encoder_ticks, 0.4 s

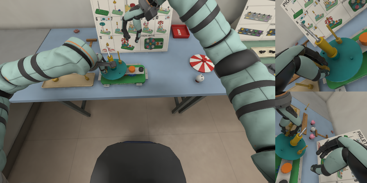R joints 91 30 -35 86 104 -103 38, 579 30 196, -3 2 -100, 51 86 1, 26, tips 12 20 105, 20 59 105, 5 59 105. L joints 72 59 -47 131 91 -128 136, 507 159 87, 4 -6 -100, -97 -25 -2, 7, tips 13 -29 104, 21 -48 105, 5 -50 105. Torso joints 134. Base. Head 1 46. Camera 214 2 439, 47 1 -88, 2 -100 0
3082,2389,1648,3023,3234,872,2481,26,12,20,105,20,59,105,5,59,105,2867,2723,1515,3538,3083,597,3591,7,13,-29,104,21,-48,105,5,-50,105,134,0,0,2048,2059,2572

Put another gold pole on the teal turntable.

3082,2389,1648,3023,3234,872,2481,26,12,20,105,20,59,105,5,59,105,2852,2718,1511,3535,3059,606,3582,0,15,-40,101,19,-42,103,5,-46,103,134,0,0,2048,2059,2571
